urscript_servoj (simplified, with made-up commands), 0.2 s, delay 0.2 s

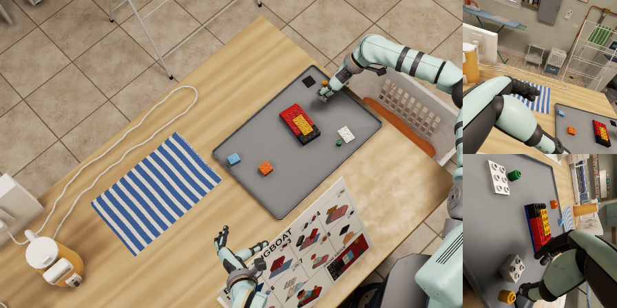R joints 24 89 -20 72 149 -68 -84, 505 -552 62, 43 -16 -89, 36 93 0, 41, tips 13 13 105, 18 66 106, 3 66 106. L joints 97 62 -51 95 119 -66 99, 547 43 362, -15 -84 -53, -98 6 19, 81, tips 13 10 103, 18 -89 104, 3 -90 105. Torso joints 224. Base. Camera 355 363 1701, 20 -35 -92, -94 -34 -8
right: servoj([0.4192, 1.5621, -0.3525, 1.2602, 2.5948, -1.1795, -1.4601])
right: rq_move(126)
right: set_thumb([0.013, 0.013, 0.105])
right: set_index([0.018, 0.066, 0.106])
right: set_middle([0.003, 0.066, 0.106])
left: servoj([1.6892, 1.0858, -0.8864, 1.6531, 2.0818, -1.1557, 1.7342])
left: rq_move(0)
left: set_thumb([0.013, 0.010, 0.103])
left: set_index([0.018, -0.089, 0.104])
left: set_middle([0.003, -0.090, 0.105])
set_torso([0.224])
set_base([0.000, 0.000, 0.0000])

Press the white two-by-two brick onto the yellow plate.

right: servoj([0.4012, 1.5494, -0.3297, 1.2567, 2.5944, -1.1847, -1.4932])
right: rq_move(127)
right: set_middle([0.004, 0.066, 0.106])
left: servoj([1.6928, 1.0861, -0.8862, 1.6525, 2.0833, -1.1582, 1.7361])
left: set_middle([0.003, -0.089, 0.105])
set_torso([0.223])
set_base([0.000, 0.000, -0.0002])
